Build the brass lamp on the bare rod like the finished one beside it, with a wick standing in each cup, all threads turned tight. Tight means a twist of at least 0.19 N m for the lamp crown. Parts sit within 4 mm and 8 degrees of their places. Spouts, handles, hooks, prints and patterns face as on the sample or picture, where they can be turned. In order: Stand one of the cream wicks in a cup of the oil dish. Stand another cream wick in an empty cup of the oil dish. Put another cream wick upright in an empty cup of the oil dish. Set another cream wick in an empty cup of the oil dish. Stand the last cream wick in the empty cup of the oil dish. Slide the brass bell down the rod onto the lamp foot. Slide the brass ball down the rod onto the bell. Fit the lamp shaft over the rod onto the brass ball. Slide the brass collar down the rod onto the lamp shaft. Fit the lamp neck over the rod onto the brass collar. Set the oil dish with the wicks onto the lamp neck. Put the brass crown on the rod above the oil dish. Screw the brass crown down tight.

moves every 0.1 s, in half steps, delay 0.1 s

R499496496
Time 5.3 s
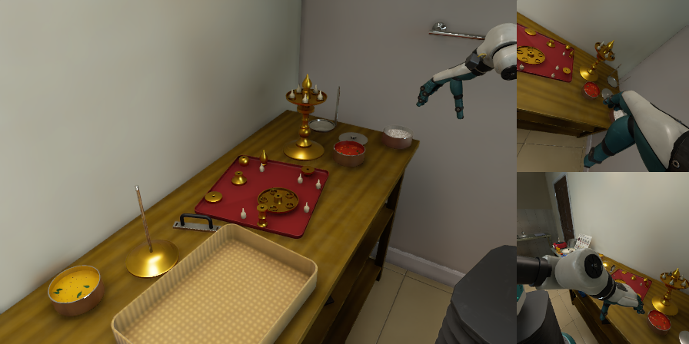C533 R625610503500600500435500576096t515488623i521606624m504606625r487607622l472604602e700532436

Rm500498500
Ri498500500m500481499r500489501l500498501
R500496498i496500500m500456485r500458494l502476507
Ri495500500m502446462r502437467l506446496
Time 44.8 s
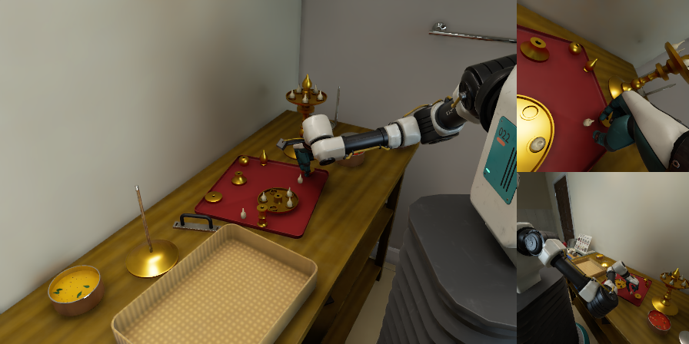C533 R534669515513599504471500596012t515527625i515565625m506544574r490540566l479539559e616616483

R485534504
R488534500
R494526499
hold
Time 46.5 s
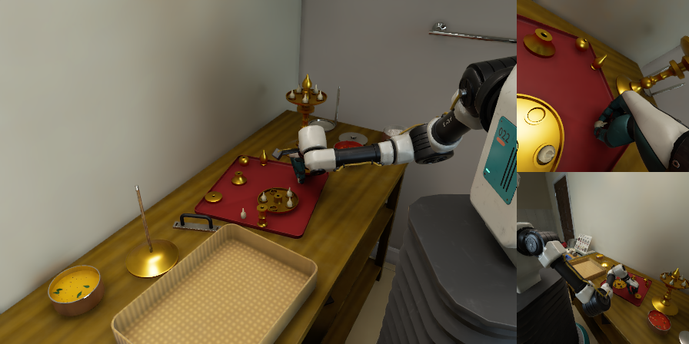C533 R531676515513599504471500596003t515534625i515561625m507544571r490540563l478539556e613623476

Rm500500497r500501498l500501498
hold
hold
R502496498m500500498r500501499
hold
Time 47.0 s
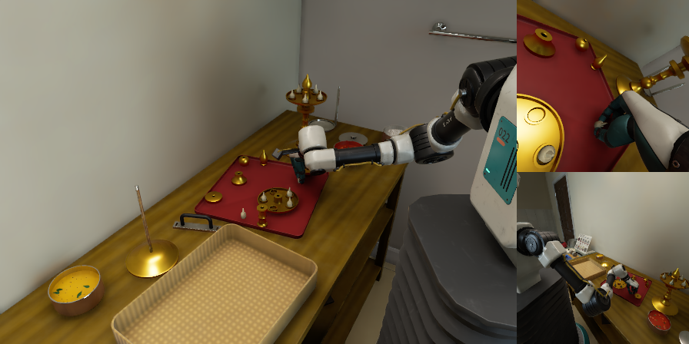C533 R532676515513599504471500596003t515534625i515561625m507544567r490541560l478541554e613623476

hold
hold
R498486498
R498472498
R500452498
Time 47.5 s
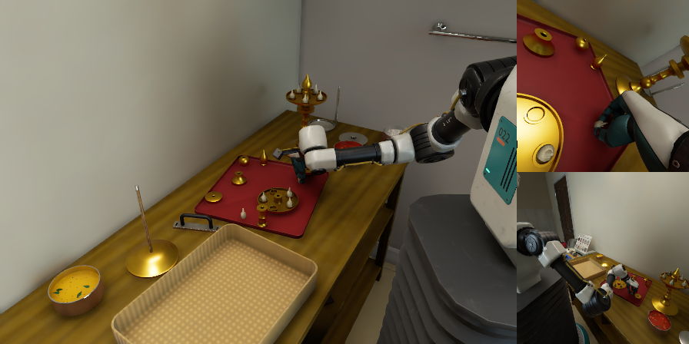C533 R532675515513599504472500596003t515534625i515561625m507544566r490541559l478541554e613622477

R499438496500496500500
R492442485500486500500
R482456467500474498500
R468476441500466498500
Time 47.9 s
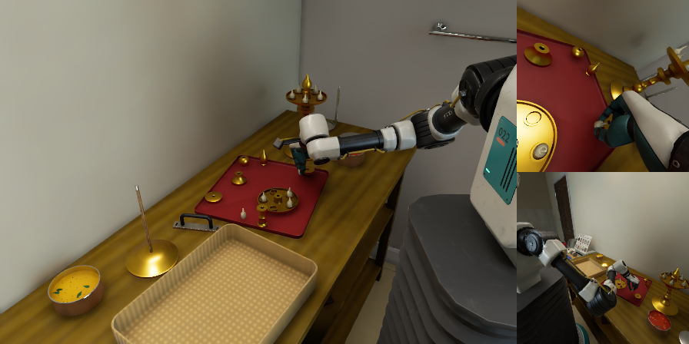C533 R531666515513599505468500595003t515534625i515561625m507544566r490541559l478541554e615615483

R455484419500464500500
R445492403500464500500
R440494398500466500500
R440500398500466500500
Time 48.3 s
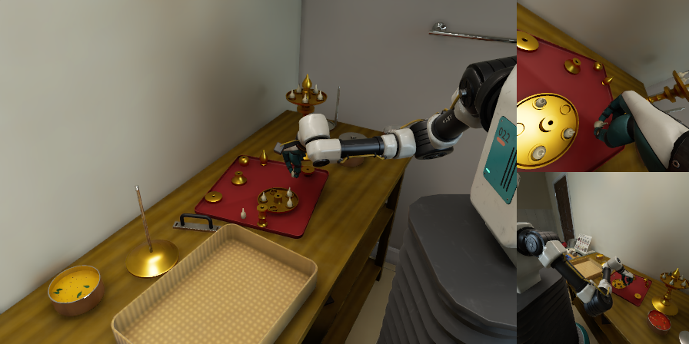C533 R522663499512599508446500584003t515534625i515561625m507544566r490541559l478541554e609629470

R441502401500466500500
R450510410500464500500
R458516425500464500500
R473520450500470500500
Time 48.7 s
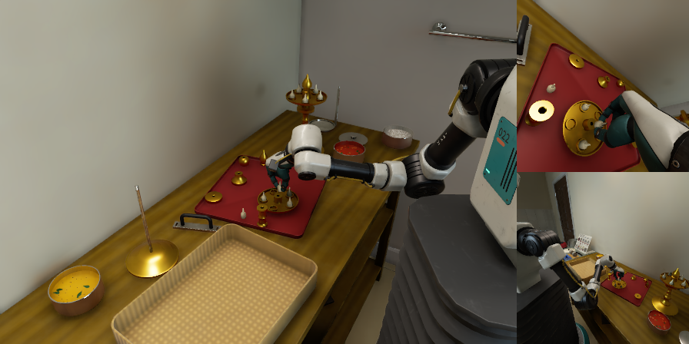C533 R513664483510599510430500572003t515534625i515561625m507544566r490541559l478541554e602638455

R486518472500480502500
R495512489500490502500
hold
hold
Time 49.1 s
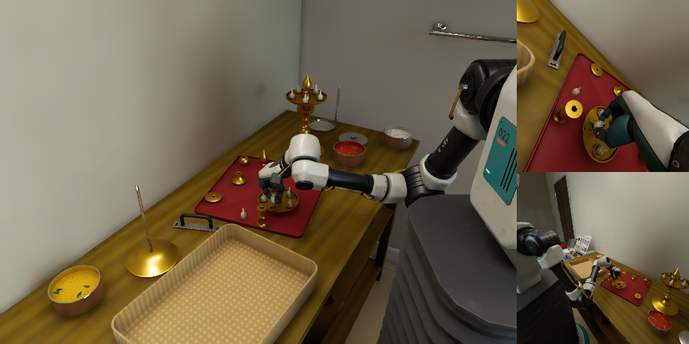C533 R509668477508599512420499560003t515534625i515561625m507544566r490541559l478541554e602641449

hold
R500504498
R501510496
R501520496
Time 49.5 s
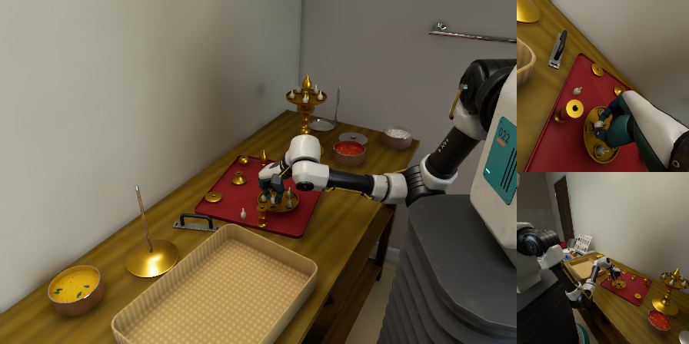C533 R509669477508599511420500560003t515534625i515561625m507544566r490541559l478541554e602641448

R501522496500498500500
R500520498
R500514498t500505499i500496499
R500508498t500502500i500499500
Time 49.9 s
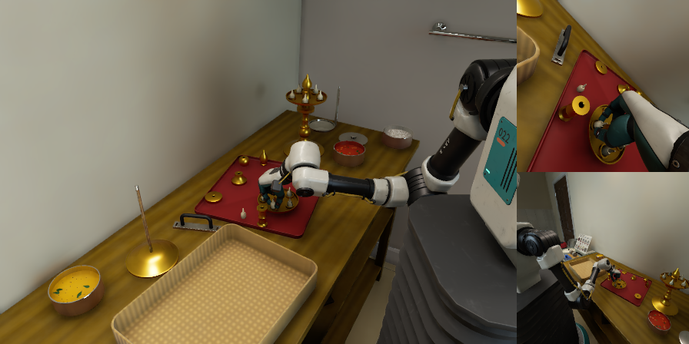C533 R509673476508599511420500560004t515534625i515561625m507544566r490541559l478541554e603641447

Rt500499500i500501500
Rt500497500i500503500
hold
hold
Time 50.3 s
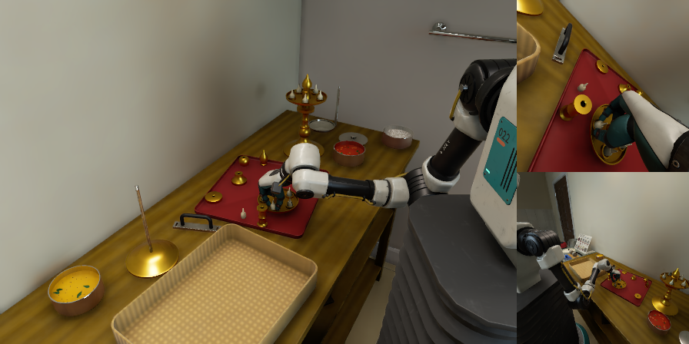C533 R509674476508599511420500560007t515532625i515563625m507544566r490541559l478541554e603642447

Rt500498500i500499500m500499503r500500502l500500502
Ri500499500m500498504r500500503
Rm500499504r500500504
Rm500499503l500500502
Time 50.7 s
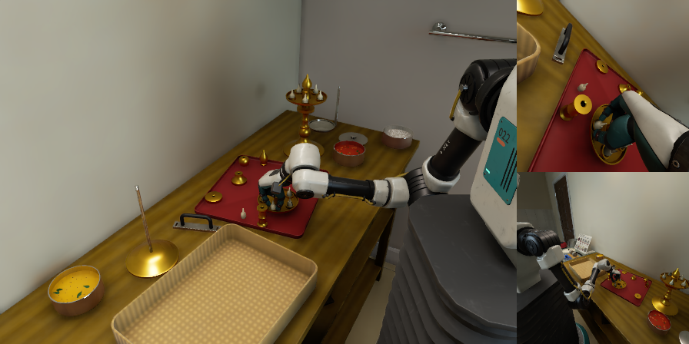C533 R509674476508599511420500560008t515530625i516563626m507543570r490541562l478541556e603642447

Rm500500502r500500502
Rm500500502r500500502l500500502
hold
Rm499501502r500499501l500499501
R500492498r500499501
R500482498l501499501
R496464497t500498500i499503500m500501501l501499501
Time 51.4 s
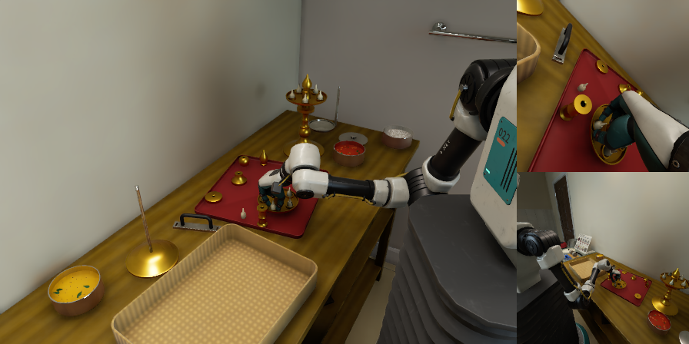C533 R509673476508599511420500560008t515530625i516563626m506543573r490540566l478540558e603641447

R488446496
R465444489m500500501
R434460479
R417484472
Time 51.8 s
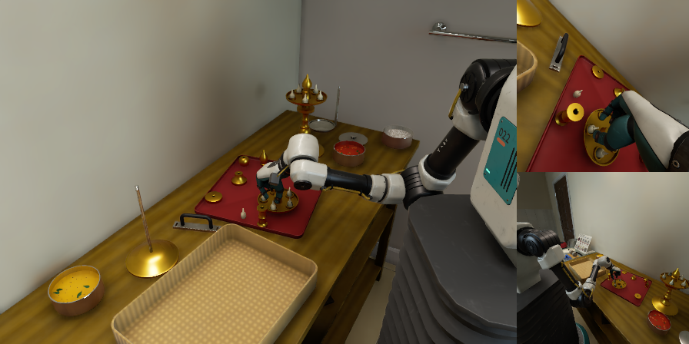C533 R505665475508599511420499560012t515528625i515566626m506544574r490540566l479539559e594641445

R417502472
R436512479
R464520487500500500500
R487516494
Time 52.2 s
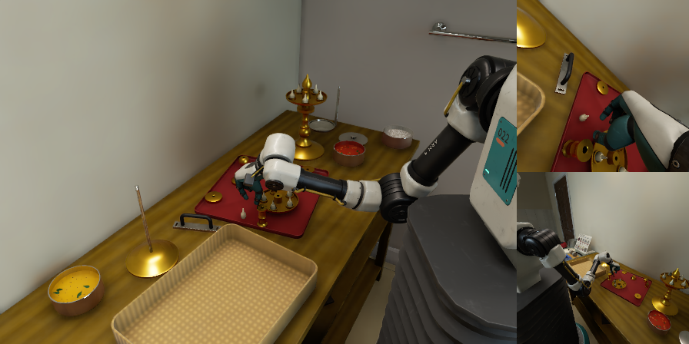C533 R491665471508599511420500560012t515528625i515566626m506543575r490540566l479539559e583640438

hold
hold
hold
hold
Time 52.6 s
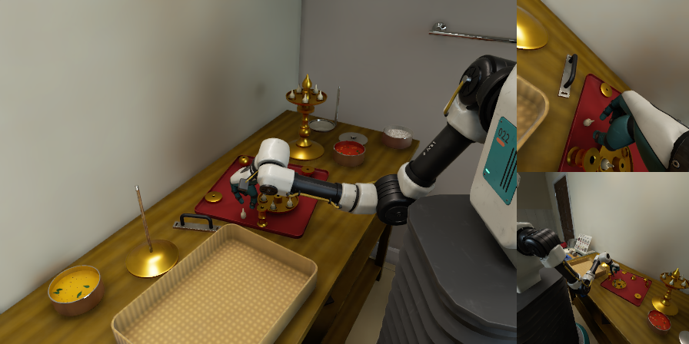C533 R490668471508599511420500560012t515528625i515566626m506543575r490540566l479539559e581640436

R497504495
R493514495
R489526492
R489534492
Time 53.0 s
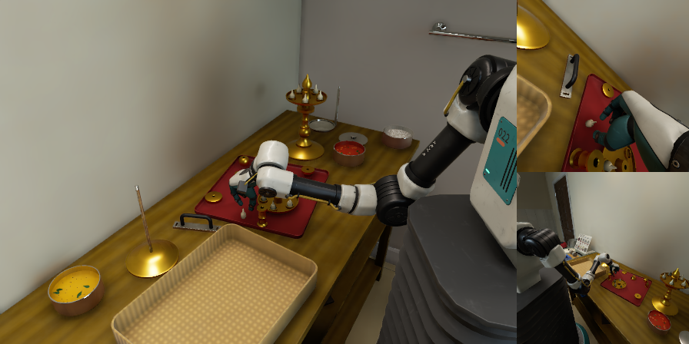C533 R489670470508599511420500560012t515528625i515566626m506543575r490540566l479539559e581640436

R491532495
R497526495
hold
hold
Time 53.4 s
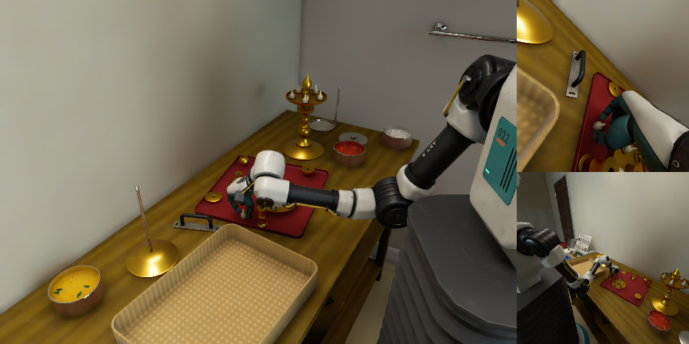C533 R487676470509599511420500560012t515528625i515566626m506543575r490540566l479539559e580640434

hold
Rt501507500i501494500
hold
Rt500507500i500494500
Ri500496500
